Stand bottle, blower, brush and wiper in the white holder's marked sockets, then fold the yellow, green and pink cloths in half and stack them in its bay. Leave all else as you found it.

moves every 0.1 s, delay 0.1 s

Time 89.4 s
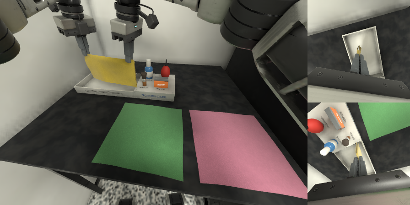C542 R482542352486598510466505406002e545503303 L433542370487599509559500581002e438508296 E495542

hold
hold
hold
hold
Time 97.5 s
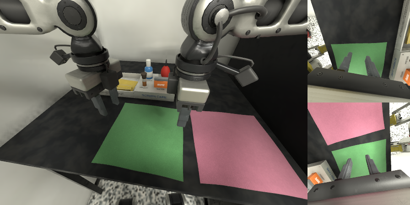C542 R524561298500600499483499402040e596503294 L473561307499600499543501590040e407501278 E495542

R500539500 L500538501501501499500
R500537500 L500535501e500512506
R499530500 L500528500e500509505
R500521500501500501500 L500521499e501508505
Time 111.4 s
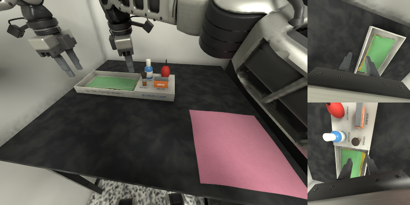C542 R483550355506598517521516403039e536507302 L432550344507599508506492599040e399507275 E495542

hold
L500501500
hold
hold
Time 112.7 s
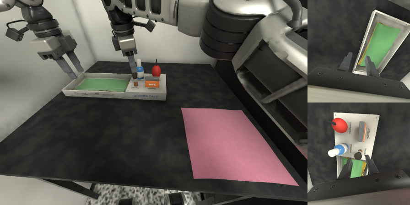C542 R485551356507598517526515405039e536508302 L434551342509599507501492600040e398508274 E495542

R502500500 B490500462
L501499500 B487501452
B485501444
L501500500 B483501437
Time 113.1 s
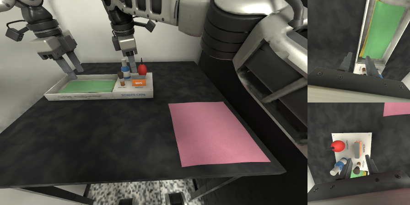C542 R485551356507598517526515405039e535507304 L434551342509599507501493600040e397508272 E495542

R501500500 B481501432
L501500500 B480501427
B480501424
B480502424
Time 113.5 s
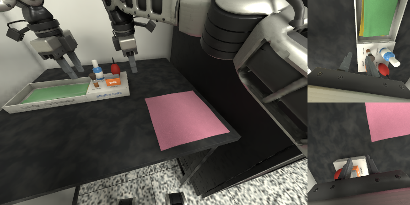C542 R485551356507598517526515405039e534507304 L434551342509599507501493600040e397508272 E495542

B480502425
R500499500 B480501427
B481501430
R500500500 B483501436
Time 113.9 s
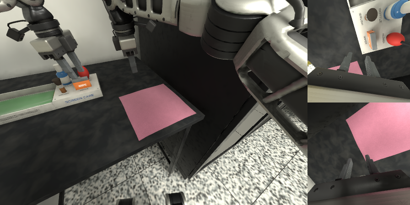C542 R485551356507598517526515405039e535507304 L434551342509599507501493600040e397508272 E495542

B485501444
B487501452
R499500500 B490500461
L499500500 B493500471
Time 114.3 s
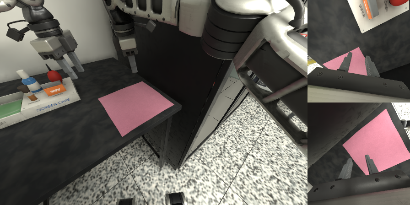C542 R485551356507598517526515405039e536507303 L434551342509599507501493600040e398508273 E495542

L499500500 B495500482
R498500500 L498500499
hold
hold
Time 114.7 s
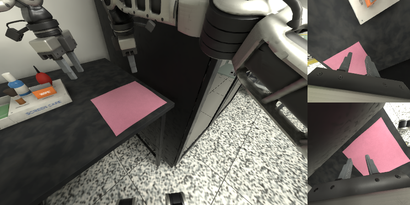C542 R484550356507598517526515405039e536508302 L434551342509599507501492600040e398508274 E495542

R501501500
hold
R500500500
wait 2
R503504501499497499500 L505504496500497499500
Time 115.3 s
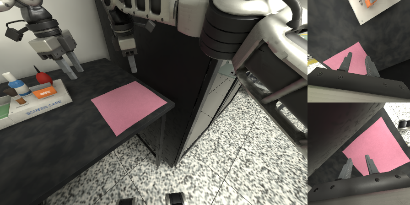C542 R485551356507598517526515405039e536508302 L434551342509599507501492600040e398508274 E495542

R507510502499494498500 L511510490499493498500
R512518503498489496500 L519518483498488496500
R516524504497484493500 L527524477498484494500
R517527504497481492500 L532527474498482493500
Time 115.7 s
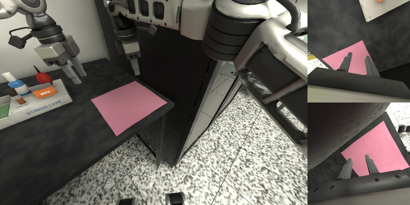C542 R488555357509598516536512407039e539509304 L439555338511599507490494599040e396509272 E495542

R517528504497481492500 L533528473498481493500
R514530503498483493500 L532531476499483493500e495505496
R511533502499486494500 L527532481499486494500
R507531501500491497500 L516530489499491496500
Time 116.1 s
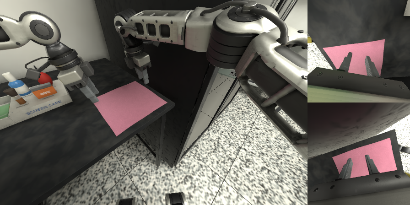C542 R495568358516598515561502421039e543514306 L453568326519598509463498593040e393512269 E495542

R502528501500497499500 L505528496
R500521500 L501521499
R500514500 L500514500
R500507500 L500507500
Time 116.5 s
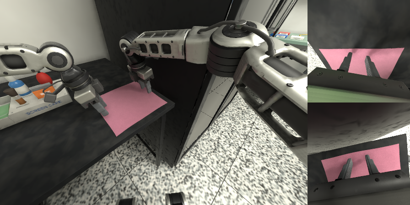C542 R496580359518597516567500426039e545520308 L458580323522597510456500590040e392516270 E495542

hold
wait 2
R500501500 L500501501
R500502500 L500502501
R500503500 L501503500
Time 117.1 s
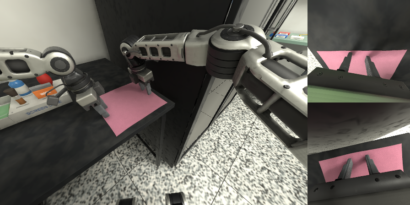C542 R496582359518597516567500426039e545521308 L458582323522597510456500590040e392517271 E495542

R500504500500500500493 L501504501500500500492
hold
R500504501500500500490 L500504500500500500492
hold
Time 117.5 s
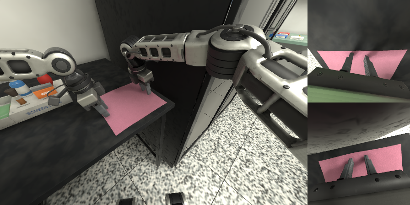C542 R496582359518597517567500426033e545521309 L458582324522597510456500590032e392517271 E495542

R500504500500500500493 L500504501500500500492
R500504501
R500504501499500500493 L499504500500500500493
L500504501
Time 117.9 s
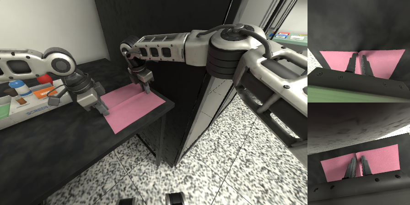C542 R496582359518597517567500426016e545521309 L458582324522597511456500590016e392517271 E495542

R500505500500500500495 L500504500499500500495
R500505501500500500495 L500504500499500500495
L499504500
R501504500
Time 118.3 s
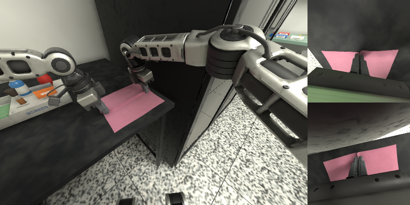C542 R496582359518597516567500426002e545521309 L458582324522597511456500590002e392518271 E495542

R500504500 L500505500
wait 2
R500497500 L500497500
R500488500 L500488500
R501473501 L500473500500499501500
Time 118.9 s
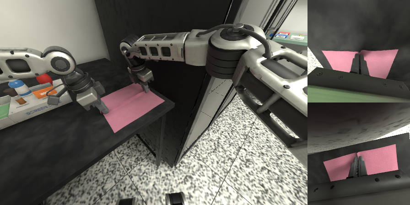C542 R496580359518597516567500426002e545520308 L458580324522597510456501590002e392517271 E495542

R501462500 L499462499
R500459499500501500500 L497459500500502501500
R499459498499503501500 L493459503499504501500
R497461494498508502500 L486461507498509502500e505485498
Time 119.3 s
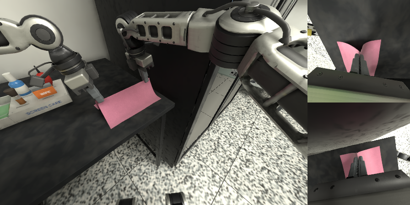C542 R496565358518597516566500425002e544514307 L457565324521597510457500590002e393513269 E495542

R495465490497514503500 L479464510498514504500
R492471487497518503500 L475470512499517505500
R491476485498519504500 L473476514499519506500
R489480484498519505500 L473481516499520506500
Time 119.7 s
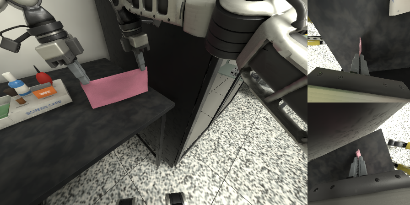C542 R493550353515599508548500412002e539508303 L447549329517598504478500598002e395507269 E495542

R489482484498519504500 L475482516499519506500
R489486487499516503500 L480486513499516505500
R492491490499511503500 L487491509500511503500
R497495495499506502500 L493496505501506502500
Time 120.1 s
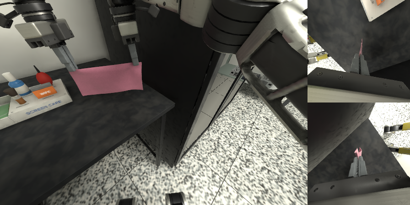C542 R489542347510599503524500403002e537505301 L438542335510599499504501600002e399505273 E495542

hold
hold
hold
hold
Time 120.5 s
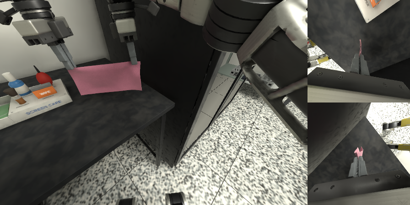C542 R488541346509600501520500402002e537504300 L437542336509600499508500600002e400505274 E495542

B501500505
B503500514
B506500524
R499500500 L499500500 B508500534
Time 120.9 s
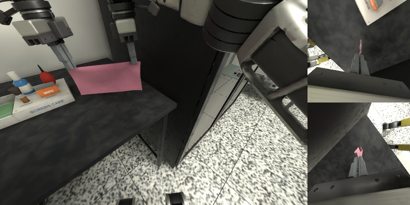C542 R488542346509600501521500402002e537504300 L437542336509600499508500600002e400505275 E495542

B510500544
B512501553
L499500500 B513501560
R499501500 B515501566
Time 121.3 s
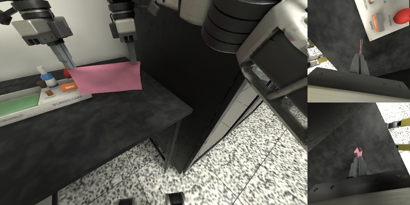C542 R488541346509600501520500402002e538504299 L437541336509600499508500600002e401505276 E495542

L499500499 B516501570
B517501574
L499500500500499500500 B517501577
B517501577
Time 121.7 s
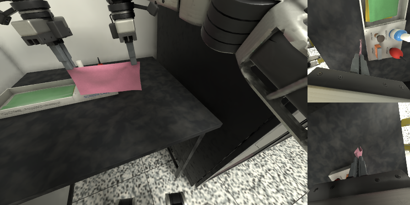C542 R488542346509600501520499402002e539504298 L436542336509600499508500600002e401505276 E495542

B517501576
B517501574
B516501571
B515501566
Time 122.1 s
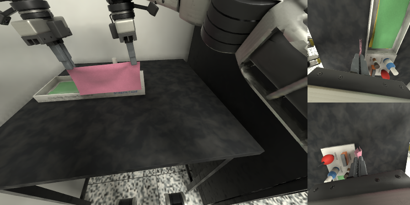C542 R488542346509600501520499402002e538504299 L436542336510600499507500600002e401505276 E495542

B513501560
B512501552
B510501544
L501500500 B508500535
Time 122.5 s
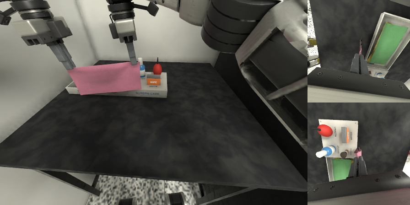C542 R488542346509600501520499402002e538504299 L436542336510600500507500600002e401505275 E495542

R501499500 B505500525
B503500514
R502500500 L501500501
hold
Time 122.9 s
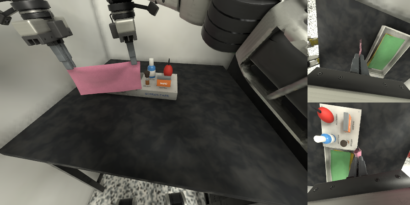C542 R488542346509600501520500402002e537504300 L437542336510600499507500600002e400505274 E495542

L500500500
hold
hold
hold
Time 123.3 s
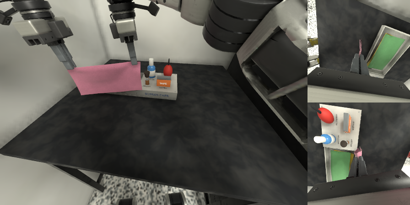C542 R488542346509600501520500402002e537504301 L437542336510600499507500600002e400505274 E495542

R500500500 L500500500
hold
hold
hold
hold
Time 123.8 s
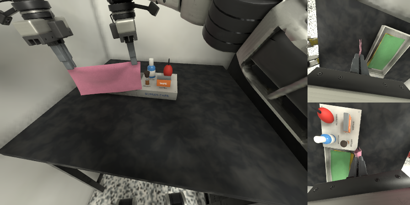C542 R488542346509600501520500402002e537504301 L437542336509600499507500600002e400505274 E495542

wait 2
R499499505503502501500 L498499508502502501500
R497499511507504502500 L495499518505504502500
R495498519512507504500 L492498531509507503500
R493497524516509505500 L490497541513509504500
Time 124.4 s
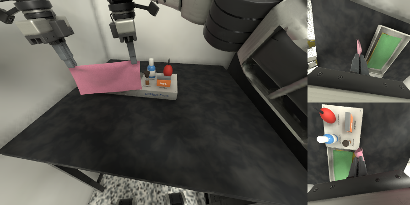C542 R487541349508599506517505402002e537504301 L436541340508600503510496599002e401505275 E495542

R492497528518510504500 L490497546514510505500
R491497529519510504500 L489497548515510504500e515501513
R490496529519510503500 L489497548516510503500e513502512
R491496529520509502500 L490497548516510503500e514505513
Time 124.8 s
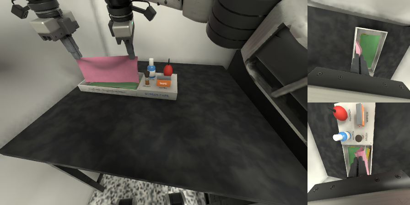C542 R484540360504595531502531405002e538502300 L432540359505598522525478594002e407506281 E495542

R492498530519508501500 L492499547516509502500e514508514
R494501531518507500500 L495501546517507501500e511510512
R497504533517504499500 L497503543518504500500e507511509
R501507534516502499500 L500507539517502499500
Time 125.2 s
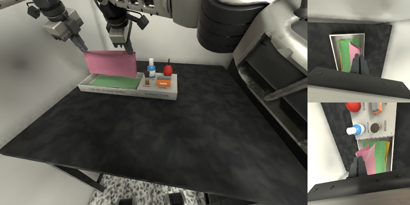C542 R480540373508583555490556418002e532504299 L429540380507590543538458582002e414509287 E495542

R503513530513501499500 L502513532514501499500
R504519523509500499500 L503519524510500499500
R501525507501500500500 L500525508503499500500
R499529492494500501500 L498529492495499501500
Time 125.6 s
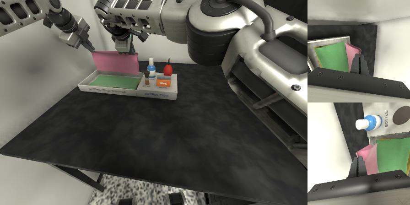C542 R481547386510571570490570430002e530511301 L430546394509579560539441571002e415517290 E495542

R498529482490500501500 L496529482491500501500
R498529478487500501500 L496529478490500501500
R497528476485500502500 L495528476490500502500e487502492
R497528476485501502500 L495528476490500502500
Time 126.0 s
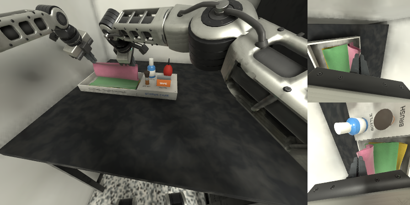C542 R480559378508582557488557419002e532514303 L428559386508586550540452578002e410519288 E495542

R497528476485501502500 L496527476489500501500
R497527477485500502500 L496527476489500501500
R498523479487500502500 L496524478490499502500
R498519482489500502500 L496520482492499502500
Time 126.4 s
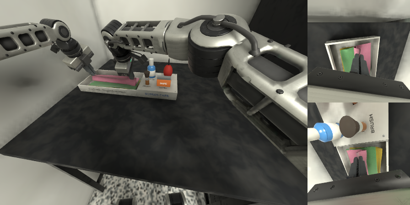C542 R479570369506592539487540409002e533518304 L427570377506593537541464584002e407521286 E495542

R498514486491500501500 L497514486493500501500
R499509489493500500500 L498510489493500501500
R499504493 L498505493
R500501498499500500500
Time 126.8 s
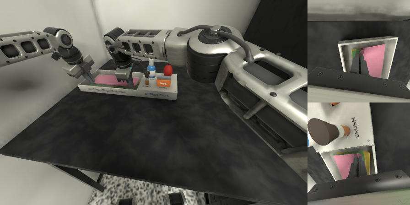C542 R478577362504596526486527405002e533521305 L426577370504596527541474587002e406523286 E495542

hold
R501500501
hold
R501500500500500500511 L500500500500500500511
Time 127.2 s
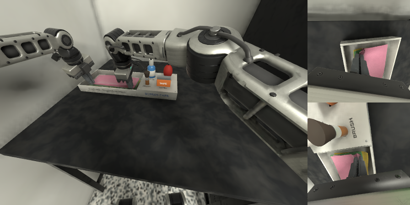C542 R477577362504597525486526404002e533521305 L426577370504597526541475588002e405523286 E495542

hold
R500500499 L500500499
R499499495 L500500496
R499498492 L499498492500500501500
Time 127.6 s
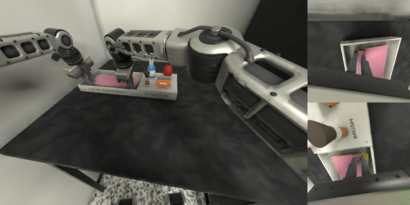C542 R478577362504597525486525404013e534521305 L426577369504597526541475588013e405523285 E495542

R499494491 L499494490
R499490490501500500508 L498489489499500500508
R499479490500500500500 L499479491498500500500e498487495
R499468492499500500518 L500468493497500500521
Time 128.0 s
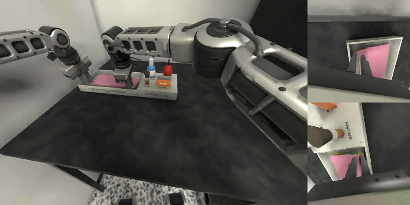C542 R477575358504596526486526405018e536518305 L425575365503597525541475588015e402521282 E495542

R499456490498500500500 L500454489494500501500
R500452489496500501504 L501451489491500502504
R503455483494500501500 L504455483492500501500
R507460475493500501500 L507459475496500500500e498479489
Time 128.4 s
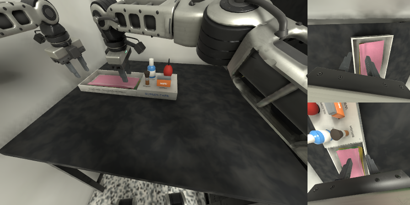C542 R477557354503597523486523404040e536510303 L425557362502598517541483590040e406513283 E495542

R506471476494500501500 L506471476
R505483484496501500500 L505483483
R502493492 L502493492
R500497497499500500500
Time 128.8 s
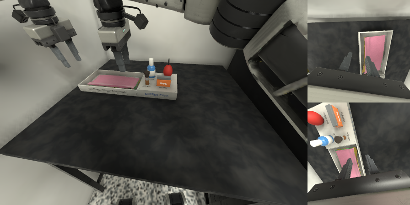C542 R479544344502599515485515402040e540502301 L427543352502599514541486590040e403507278 E495542

L501500500
L501500500
L500500500
hold
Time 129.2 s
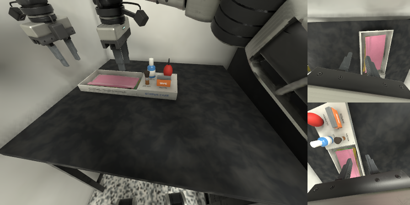C542 R479543344502599514485514402040e540502301 L428543351502599514541487590040e403506278 E495542

hold
hold
hold
hold
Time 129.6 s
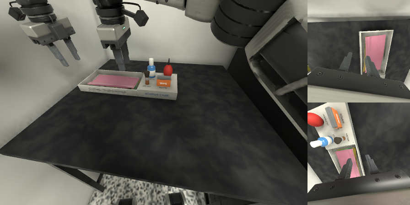C542 R480543344502599514485514402040e540502301 L428543351502599514541487590040e403506278 E495542

hold
hold
hold
hold
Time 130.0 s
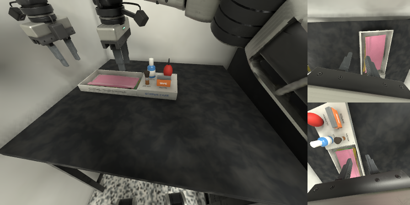C542 R480543344502599514485514402040e540502301 L428543352502599514541487590040e403506278 E495542

done
